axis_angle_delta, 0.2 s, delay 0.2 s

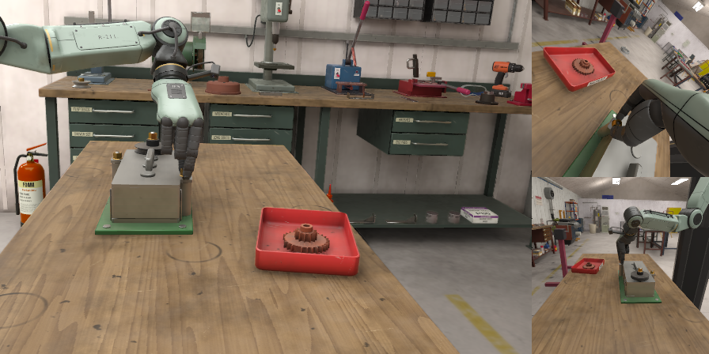R 315 -472 104, 0 1 -100, -89 -46 0, 6, tips 20 39 149, 21 74 151, 8 54 76, -13 52 67. Base. Camera -639 -775 364, 95 15 -26, 17 -98 6

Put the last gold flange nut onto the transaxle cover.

position: -0.1 0.0 0.1; rotation: -0.01 0.00 1.00 38.3; gripper: 1.5; thumb: -0.1 -0.6 0.0; index: -0.1 0.7 0.0; middle: 0.0 -0.1 1.0; ring: 0.0 -0.4 1.0
base: 0.0 0.0 0.0
